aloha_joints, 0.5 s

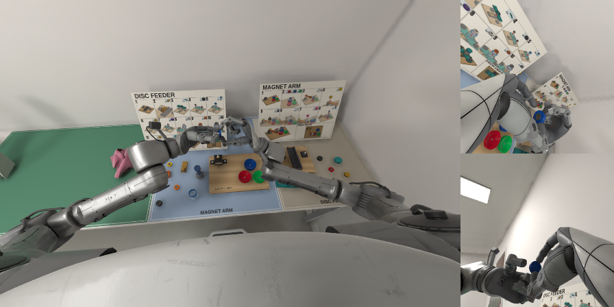R joints 19 41 -57 115 28 34 46, 472 -1 286, 0 100 0, 50 0 86, 10, tips 17 33 122, 18 70 123, 7 48 68, -11 47 60. L joints 18 46 -50 139 17 -37 142, 471 4 288, -1 -100 0, -87 0 50, 21, tips 15 -25 122, 17 -76 123, 7 -47 80, -11 -44 71. Torso joints 808. Base. Head -5 57. Camera 124 -6 693, 54 -5 -84, -9 -100 0
[0.313, 0.801, -0.881, 2.426, 0.292, -0.643, 2.478, 0.20, 0.015, -0.025, 0.122, 0.017, -0.076, 0.123, 0.007, -0.047, 0.080, -0.011, -0.044, 0.071, 0.323, 0.718, -0.998, 2.005, 0.494, 0.590, 0.802, 0.09, 0.017, 0.033, 0.122, 0.018, 0.070, 0.123, 0.007, 0.048, 0.068, -0.011, 0.047, 0.060, 0.808, 0.000, 0.000, 0.000, -0.087, 0.994]

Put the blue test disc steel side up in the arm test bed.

[0.319, 0.781, -0.887, 2.424, 0.283, -0.661, 2.478, 0.20, 0.015, -0.025, 0.122, 0.017, -0.076, 0.124, 0.007, -0.047, 0.080, -0.011, -0.044, 0.071, 0.323, 0.718, -0.998, 2.006, 0.494, 0.590, 0.802, 0.00, 0.016, 0.039, 0.121, 0.019, 0.065, 0.121, 0.007, 0.048, 0.068, -0.011, 0.047, 0.060, 0.808, 0.000, 0.000, 0.000, -0.087, 0.994]
